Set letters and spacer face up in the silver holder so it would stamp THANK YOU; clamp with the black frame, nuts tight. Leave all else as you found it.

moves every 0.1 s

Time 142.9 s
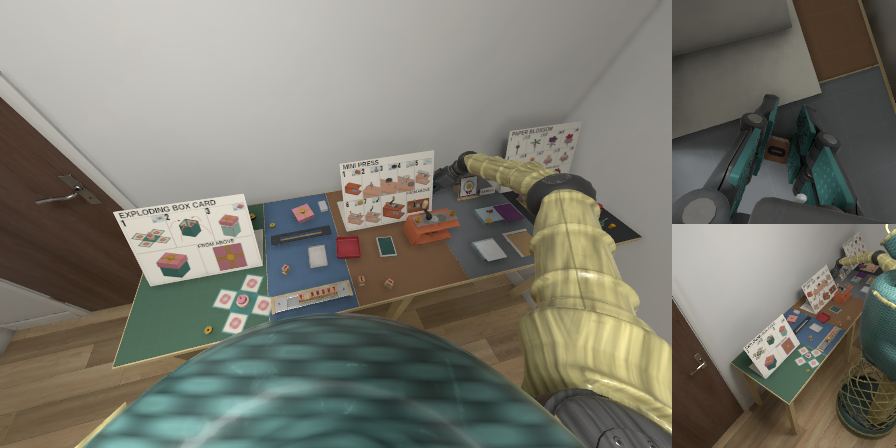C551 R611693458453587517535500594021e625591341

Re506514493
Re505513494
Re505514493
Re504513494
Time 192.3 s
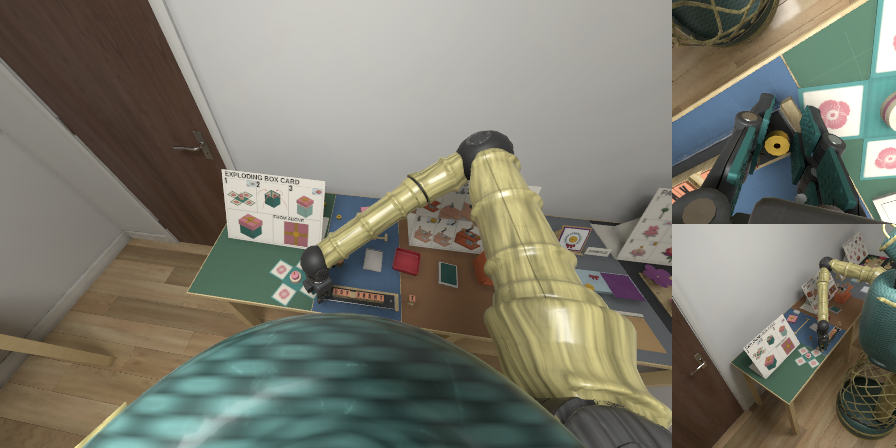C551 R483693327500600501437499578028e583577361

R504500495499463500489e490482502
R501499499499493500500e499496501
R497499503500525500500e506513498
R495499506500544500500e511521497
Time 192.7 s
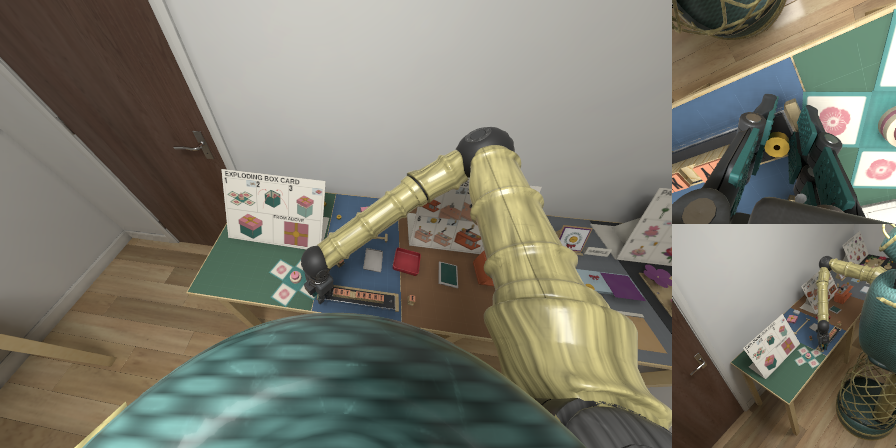C551 R483693327500600500441500580023e582575362

R496499507500552500493e514527495
R497499509500555500504e516527494
R499499510500555500500e515525493
R501499509500555500500e516525492
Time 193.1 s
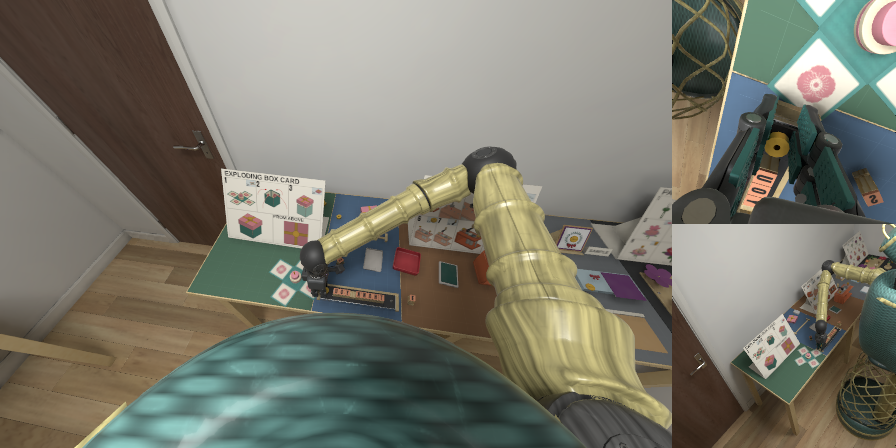C551 R482692331500600500519500598023e589585359

R502499508500555500500e517526491
R504499508500555500500e517525490
R506499507500553500500e517521490
R506499505500548499500e516519491
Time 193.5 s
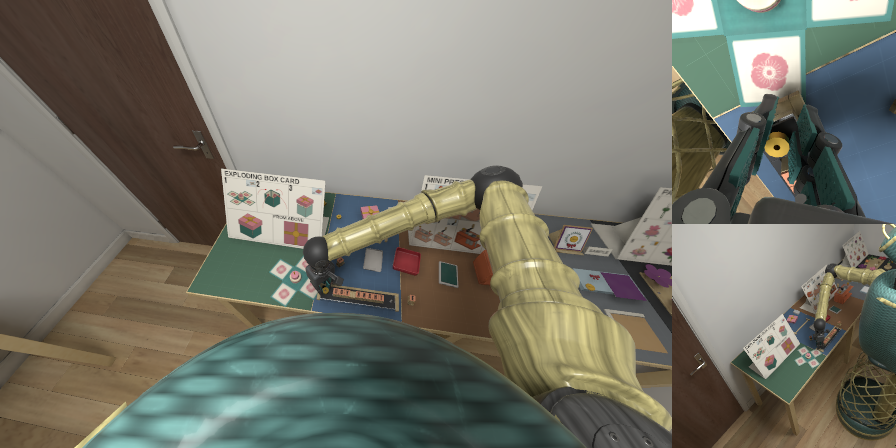C551 R484692334500600500584500554023e596596355

R505499502500537499510e512515493
R501499500500507500505e502501499
R496499497500476500500e491488506
R493499495500456499500e484481510
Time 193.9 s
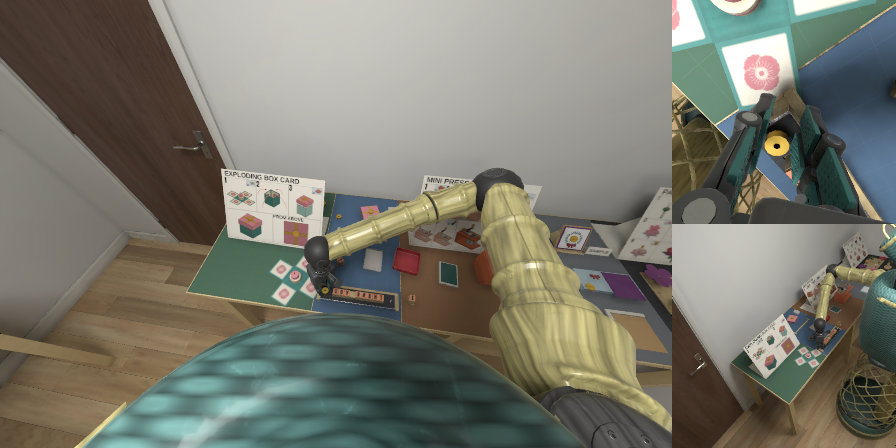C551 R484692334500600500582500557028e598597354

R493500494500448499500e481478511
R495500493500445500500e482476510
R496499491500445500500e481476509
R498499491500445500500e483475508
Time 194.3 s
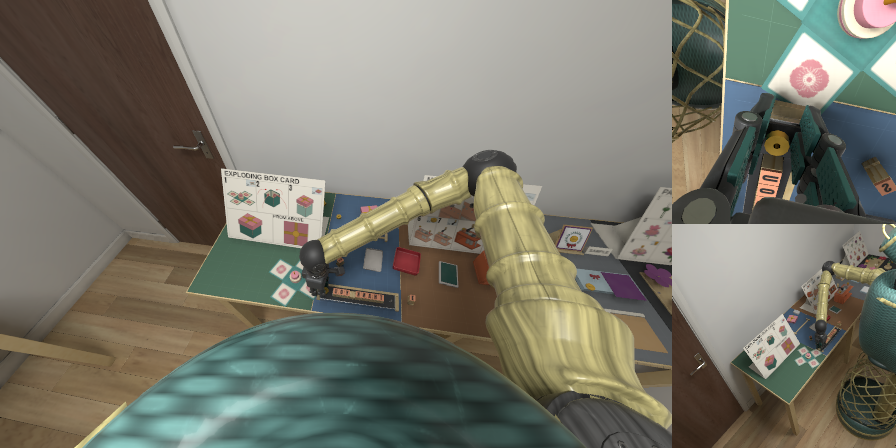C551 R482692331500600500514500599028e589587359

R500500490499445500500e484474507
R502500490499445500500e484473506
R504499492500447500500e484472505
R505499494500452500500e487476504
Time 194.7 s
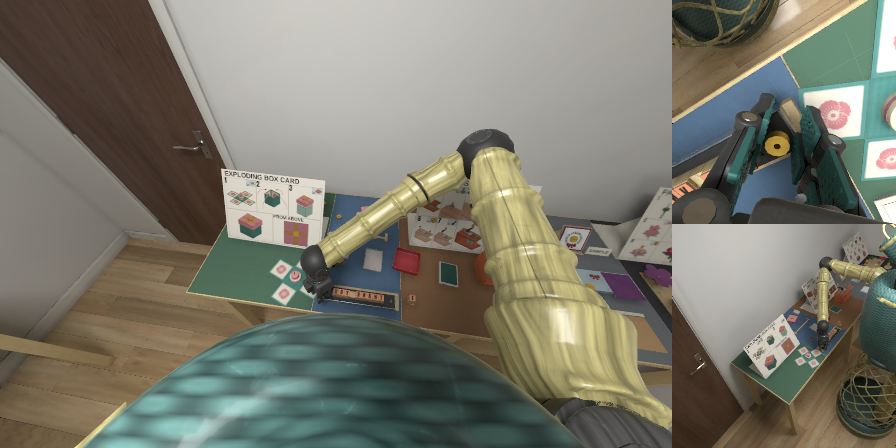C551 R483692327500600500437500578028e582575362

R504499495500460500500e490482502
R503499497500476500500
hold
hold
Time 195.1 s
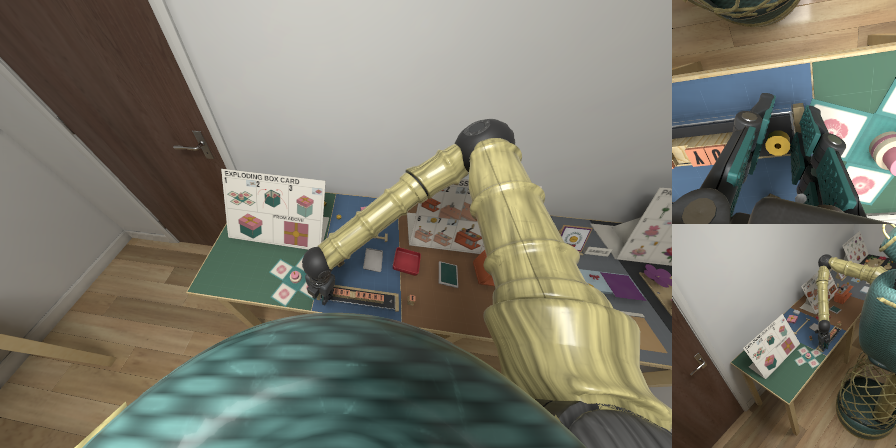C551 R484692326500600500417500556028e580570362

R499500500
hold
hold
R498500502500517500489
R496500504500534500500e510517498
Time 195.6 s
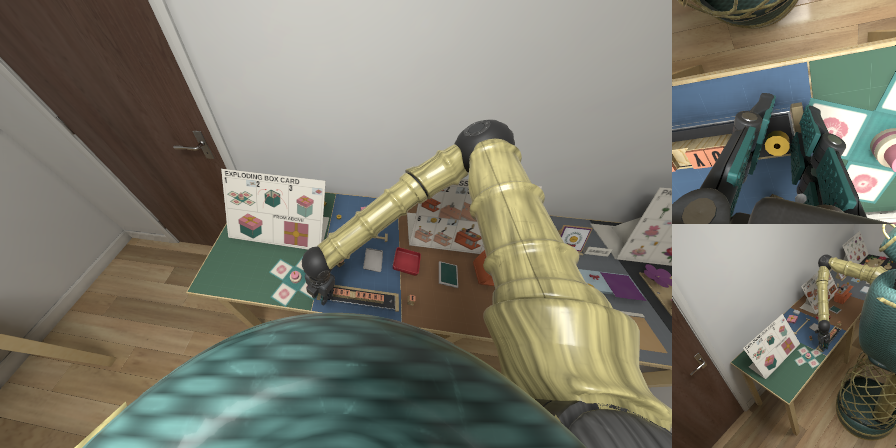C551 R484692326500600500423500564028e580571362

R495500506500546500500e513526496
R495500507500552500500e514529495
R497500509500554500500e516528494
R499500509500554500494e517527493
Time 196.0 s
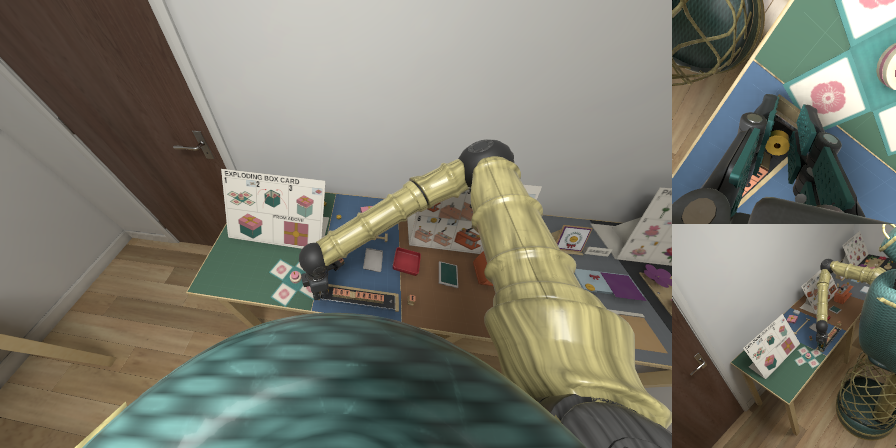C551 R482692329501600500488500599022e586582360

R501500509501555501500e518524492
R502500508501555500500e517524492
R504500508500555500500e518525490
R506500507500554500500e518524489
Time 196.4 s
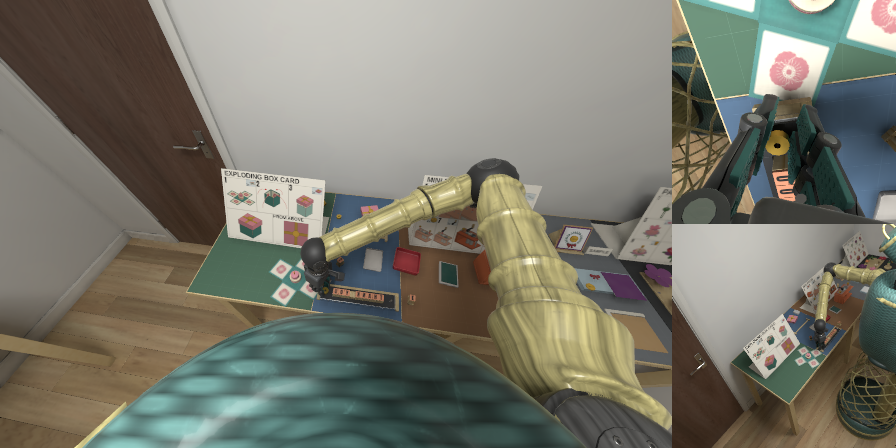C551 R483692333500600500565500576021e594593356

R506500505501548500500e516521490
R505500502501537500510e512517492
R501500500500507500506e502502499
R496500498500475500500e491488506
